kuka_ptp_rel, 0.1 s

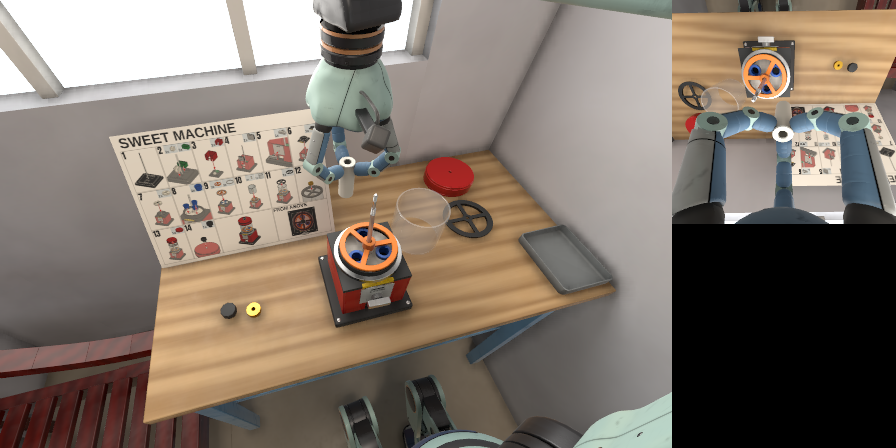R joints -16 -10 94 -3 83 -41, 356 89 343, 1 0 -100, 54 84 1, 16, tips 0 -18 132, 14 8 131, -13 8 132. Torso joints 117. Base. Camera 63 189 619, 59 -17 -79, -28 -96 0

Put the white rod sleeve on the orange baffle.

PTP_REL {A1 2.12, A2 -0.65, A3 0.38, A4 0.46, A5 0.17, A6 -2.35}
GRIP(1.5)
